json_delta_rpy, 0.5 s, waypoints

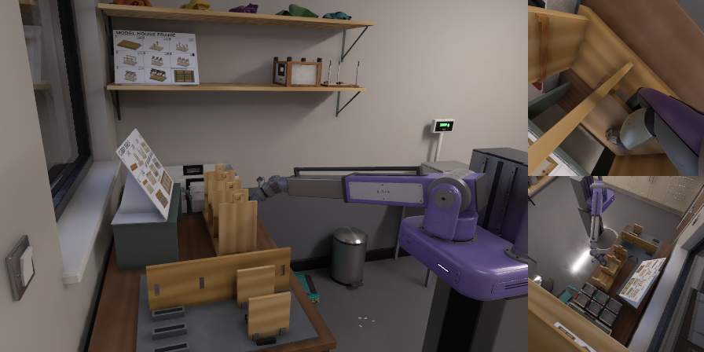R 599 -658 135, 100 1 5, 5 -12 -99, 9, tips 16 36 123, 20 61 122, 4 59 122, -12 57 119, -28 66 108. Base. Camera 863 775 757, -27 -91 -31, -96 27 3

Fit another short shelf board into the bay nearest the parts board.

{"arm": {"position": {"x": 0.1, "y": 0.0, "z": -0.1}, "grip": 0.26, "thumb": {"thumb_x": -0.8, "thumb_y": -8.2, "thumb_z": -0.8}, "index": {"index_x": 0.0, "index_y": 6.7, "index_z": 0.5}, "middle": {"middle_x": 0.0, "middle_y": 8.9, "middle_z": 0.0}, "ring": {"ring_x": 0.0, "ring_y": 10.2, "ring_z": 0.0}, "little": {"little_x": 0.0, "little_y": 5.9, "little_z": 0.0}}, "base": {"forward": 0.0, "left": 0.1, "turn_left": 0.0}}
